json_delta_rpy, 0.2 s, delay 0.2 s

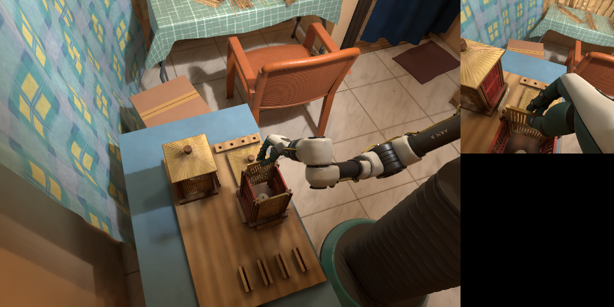R 534 -427 254, 44 -5 -90, -18 -98 -3, 2, tips 16 37 125, 25 53 127, 7 54 125, -10 43 58, -21 41 53. Base. Camera 844 -23 1100, -23 -47 -85, -91 42 1

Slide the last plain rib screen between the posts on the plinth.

{"arm": {"position": {"x": -0.1, "y": -0.7, "z": -12.9}, "grip": 0.00}}
